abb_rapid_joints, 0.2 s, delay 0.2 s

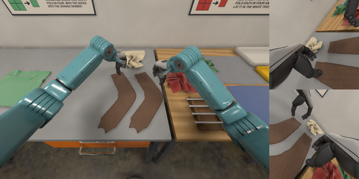R joints 54 21 -37 98 29 -83 23, 597 -122 910, 6 2 -100, 95 31 7, 46, tips 15 16 125, 21 77 125, 4 77 126. L joints 69 11 -47 69 32 -70 21, 674 74 908, 6 -1 -100, -95 31 -6, 46, tips 15 -17 124, 21 -77 125, 4 -77 125. Torso joints 266. Base. Head 0 49. Camera 163 0 1318, 66 0 -75, 0 -100 0
T_ROB_R: MoveAbsJ [53.9,21.1,-37.0,98.2,29.2,-82.6,22.5], vmax, fine, tool0;
T_ROB_R: g_MoveTo 45.7;
T_ROB_R: Set_thumb [15.3,16.4,124.7];
T_ROB_R: Set_index [20.9,77.3,125.3];
T_ROB_R: Set_middle [3.9,77.1,125.5];
T_ROB_L: MoveAbsJ [68.6,11.1,-46.7,69.5,32.3,-70.4,21.0], vmax, fine, tool0;
T_ROB_L: g_MoveTo 45.7;
T_ROB_L: Set_thumb [15.1,-16.6,124.2];
T_ROB_L: Set_index [21.3,-77.1,124.9];
T_ROB_L: Set_middle [3.8,-77.5,125.1];
Set_torso [266.3];
Set_base [0.0,0.0,0.0];
Set_head [0.1,48.7];

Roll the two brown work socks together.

T_ROB_R: MoveAbsJ [48.8,26.2,-36.7,110.8,38.6,-85.0,16.1], vmax, fine, tool0;
T_ROB_R: g_MoveTo 45.9;
T_ROB_R: Set_thumb [15.4,16.2,124.7];
T_ROB_R: Set_index [20.9,76.9,126.0];
T_ROB_R: Set_middle [3.9,77.2,125.5];
T_ROB_L: MoveAbsJ [69.6,6.6,-48.0,65.4,39.4,-67.9,9.3], vmax, fine, tool0;
T_ROB_L: g_MoveTo 46.1;
T_ROB_L: Set_thumb [15.2,-16.3,124.2];
T_ROB_L: Set_index [21.3,-77.3,124.9];
T_ROB_L: Set_middle [3.9,-77.6,125.1];
Set_base [0.0,0.1,0.0];
